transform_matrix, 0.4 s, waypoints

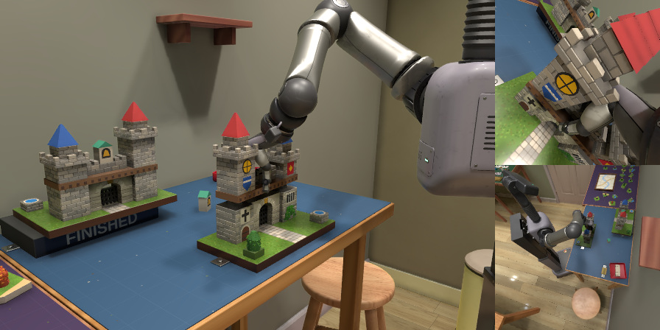R 436 -60 114, -2 -3 -100, 89 -46 -1, 50, tips 12 6 105, 17 69 105, 3 68 105, -11 67 102. Base. Camera 344 741 352, 12 -96 -24, -99 -12 0
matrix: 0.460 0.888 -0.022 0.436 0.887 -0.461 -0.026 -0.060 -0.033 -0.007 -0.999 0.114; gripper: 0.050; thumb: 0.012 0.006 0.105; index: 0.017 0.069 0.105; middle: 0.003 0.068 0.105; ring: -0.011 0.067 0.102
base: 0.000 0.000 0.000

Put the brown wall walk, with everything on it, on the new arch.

matrix: 0.491 0.871 -0.024 0.435 0.871 -0.491 -0.025 -0.059 -0.033 -0.008 -0.999 0.109; gripper: 0.035; thumb: 0.012 0.043 0.096; index: 0.017 0.047 0.101; middle: 0.003 0.057 0.103; ring: -0.010 0.061 0.101
